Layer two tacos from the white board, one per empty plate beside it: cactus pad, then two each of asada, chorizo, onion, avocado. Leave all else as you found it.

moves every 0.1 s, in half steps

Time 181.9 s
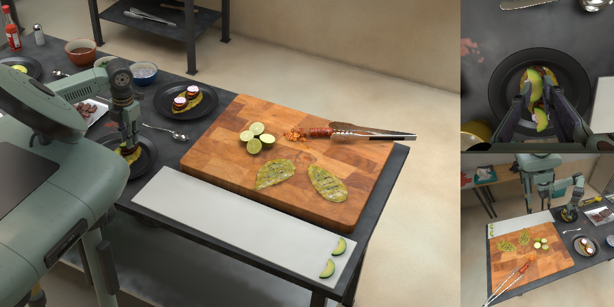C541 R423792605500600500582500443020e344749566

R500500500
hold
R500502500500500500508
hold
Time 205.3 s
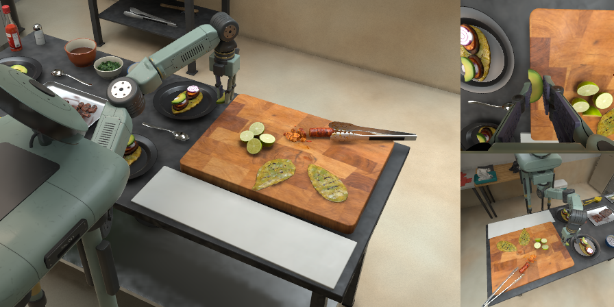C541 R497774643500600499589499454020e428742592

R449512590
R453514583504498501500
R455516580506498499500
R465516565508500496500
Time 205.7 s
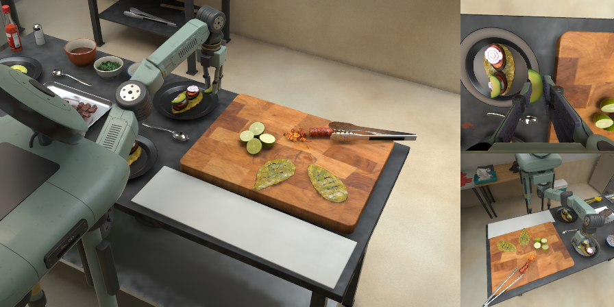C541 R486777660501600500589499455020e433745592

R475512549511500496500
R487504525
hold
R502500501
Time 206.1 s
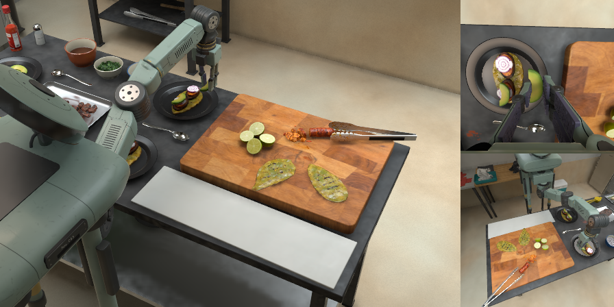C541 R484778665502600504589500455020e432746593

hold
hold
R491504511503500500500
R479508522504502498500
R467514535507504498500
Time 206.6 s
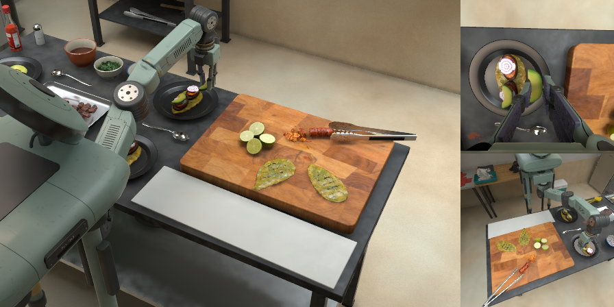C541 R483778666502600506589501455020e431746593

R460518542507504498500
R454522550510504498500
R454528550510504498500
R461536541
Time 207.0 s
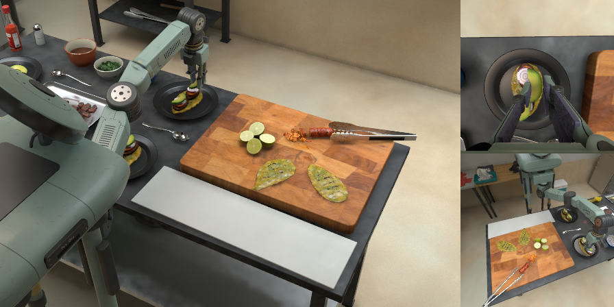C541 R474782675504599511588502452020e425749595

R473540530503502500500
R487538515500502500500
R496526505499502502500
R501514498
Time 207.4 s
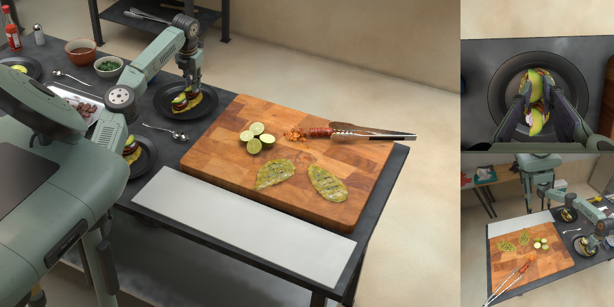C541 R469790681505599512587502451020e423752597

hold
R500500500
hold
hold
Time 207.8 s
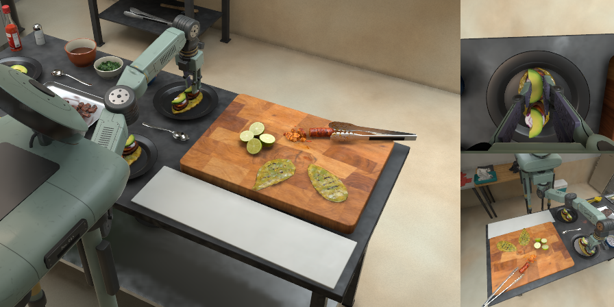C541 R469791680504599512587502451020e423753597

R500500500500500500507
hold
hold
hold
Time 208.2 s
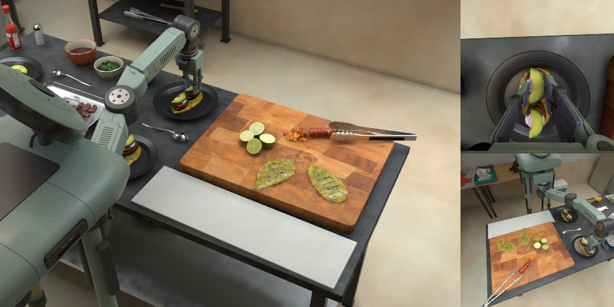C541 R469791680504599512587502451027e423753597

hold
R500486500501500498500
R500468500504500498500
R500450500507500498500
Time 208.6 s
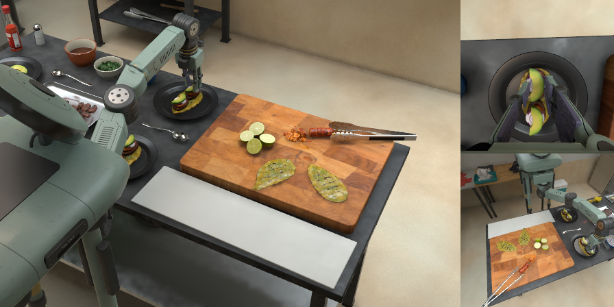C541 R469788680505599514587502451027e423751597

R500442500507500498500
R500458500
R500484500
R502500501
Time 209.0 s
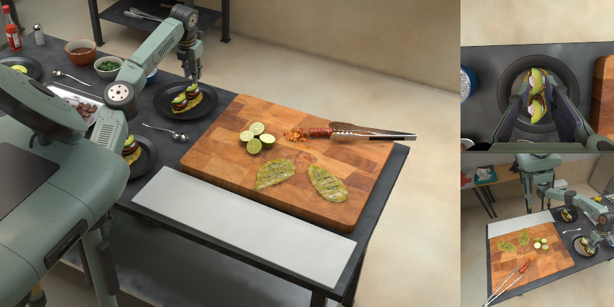C541 R469780680506598517587503451027e424747595

hold
hold
R490482474492500504540
R480464445482500506540
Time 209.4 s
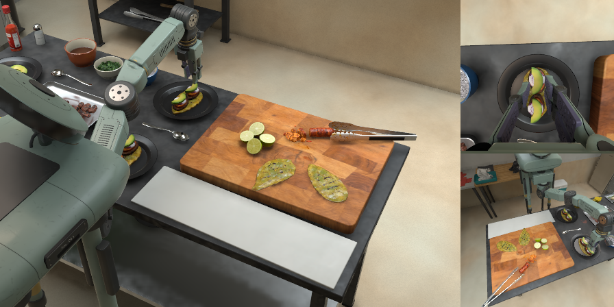C541 R469779679505599514587503451028e424747595

R472450423478500508540
R469446415478500508540
R470446416485500506540
R472448420492500504533
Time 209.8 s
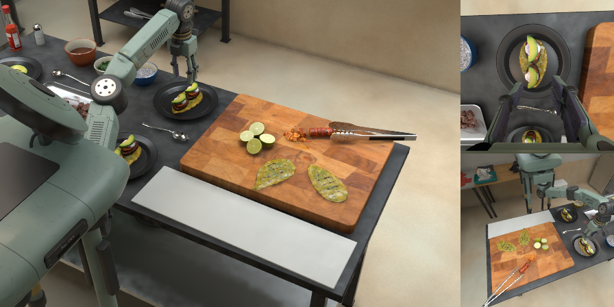C541 R463768663500600502587501451057e414740593

R475456433
R481468451
R490486474
hold
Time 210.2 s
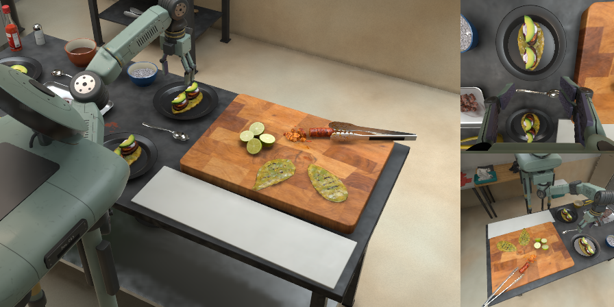C541 R459762652499600501587501450081e403736591

R501498498
R501500498498500499500
R500500500
hold
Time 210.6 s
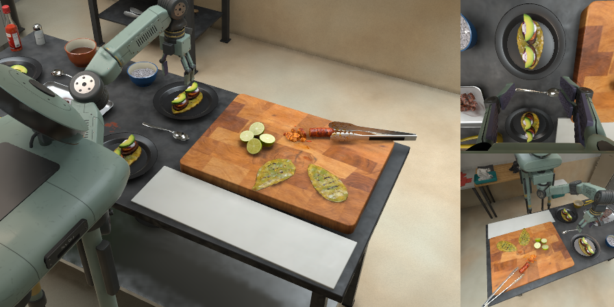C541 R459761652500600500587500450081e403736591

hold
hold
hold
hold
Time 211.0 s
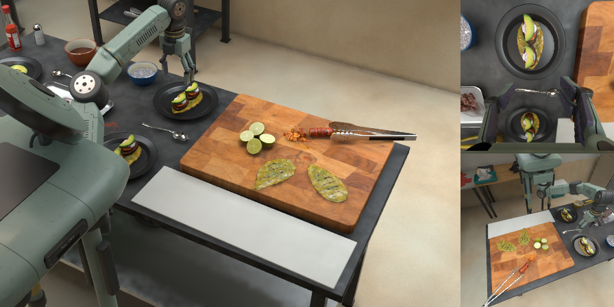C541 R459761652500600500587500450081e403736591

hold
hold
hold
hold
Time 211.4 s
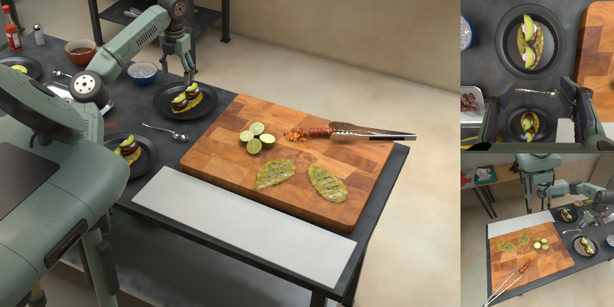C541 R459761652500600500587500450081e403736591

done
